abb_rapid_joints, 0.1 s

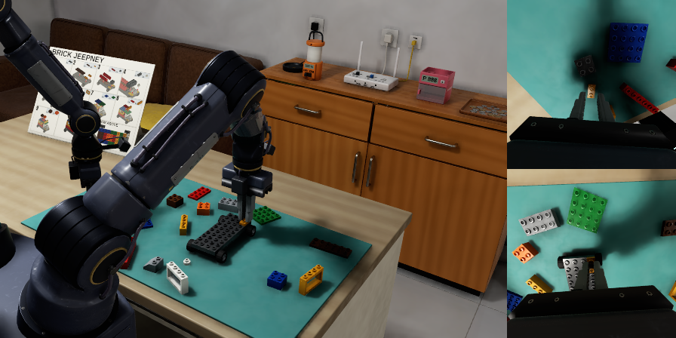R joints 3 49 11 82 -35 56 22, 553 -178 58, 0 -1 -100, 6 -100 1, 9. L joints -11 33 -4 120 -33 34 -2, 387 165 47, 0 0 -100, -61 -79 0, 21. Torso joints 521. Base. Camera -393 -779 719, 77 47 -43, 54 -84 5
T_ROB_R: MoveAbsJ [2.8,49.3,10.7,81.6,-34.8,56.5,22.4], vmax, fine, tool0;
T_ROB_R: g_MoveTo 8.6;
T_ROB_L: MoveAbsJ [-10.7,33.2,-4.3,119.7,-32.9,33.9,-1.8], vmax, fine, tool0;
T_ROB_L: g_MoveTo 21.4;
Set_torso [520.8];
Set_base [0.0,0.0,0.0];

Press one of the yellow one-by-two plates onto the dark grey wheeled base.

T_ROB_R: MoveAbsJ [3.0,49.5,10.8,81.6,-34.6,56.4,22.2], vmax, fine, tool0;
T_ROB_R: g_MoveTo 0.5;
T_ROB_L: MoveAbsJ [-10.6,33.6,-4.4,119.7,-33.1,33.5,-1.8], vmax, fine, tool0;
Set_base [-0.1,0.1,0.0];
